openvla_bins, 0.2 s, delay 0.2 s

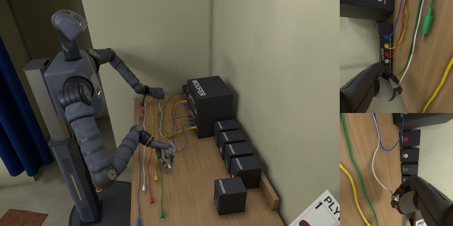R -6 252 1230, 31 93 -20, 94 -26 24, 1, tips 14 35 124, 16 58 126, 6 44 66, -9 41 59, -21 40 53. L -68 -107 1838, 15 19 97, -99 -3 16, 1, tips 14 -35 125, 16 -58 126, 7 -44 66, -10 -40 58, -21 -40 53. Base. Camera 915, -7 -85 -53

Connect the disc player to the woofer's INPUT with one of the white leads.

128 104 154 126 105 113 1 128 128 128 128 128 128 128 128 128 128 128 128 128 128 128 131 121 125 133 146 145 0 128 128 128 128 128 128 128 128 128 128 128 128 128 128 128 128 128 128
